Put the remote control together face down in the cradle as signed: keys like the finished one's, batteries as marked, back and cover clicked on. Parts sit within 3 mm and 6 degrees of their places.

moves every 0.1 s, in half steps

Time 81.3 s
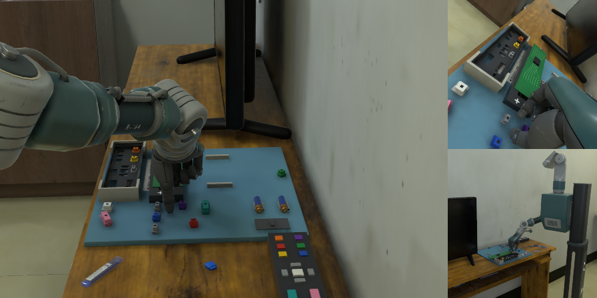C523 R476622486499600505496495600007t515531624i515561625m506544574r490540566l479539560e444547392

R507466500500502500500i500503501
R519462497500506500500i500502500
R530472499500510500500i500501500
R522486503i500499500
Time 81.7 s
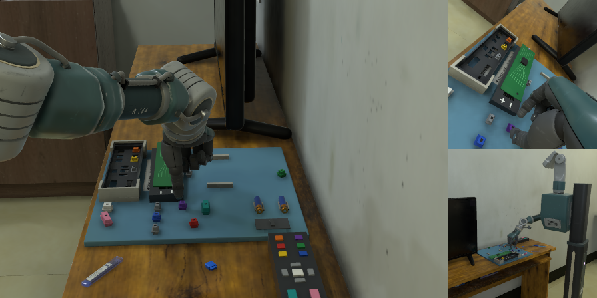C523 R480615485499600505501495600008t515531624i516563625m506544574r490540566l479539560e444544392

R508496503
R499498502
hold
R497502500
R499516502
R499532502500502500500
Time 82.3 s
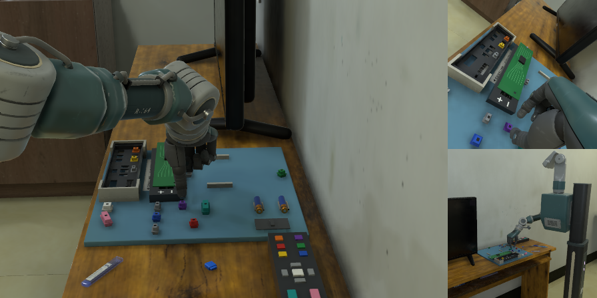C523 R481616486499600505501495600007t515531624i516562626m506543574r490540566l479539560e445545392

R499534502
R497528500
R497514500
R497504500
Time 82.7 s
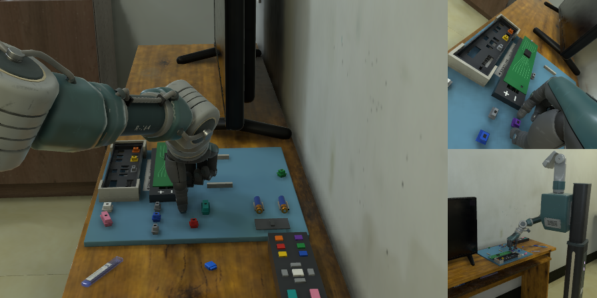C523 R481622486499600505501495600007t515531624i516562626m506543574r490540566l479539560e444547394

hold
hold
Rt500504500i500495500
hold
hold
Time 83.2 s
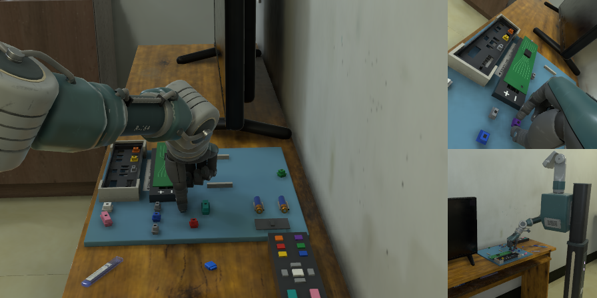C523 R481622486499600505501495600002t515534624i516558626m506543574r490540566l479539560e444547394

Rt500501500i500497499r500500499l500501500
Rt500504499i501494498m500500498r500500498l500501498
Rm500500497r500500497l501500497
R499496502m500500497r500500497l501500497
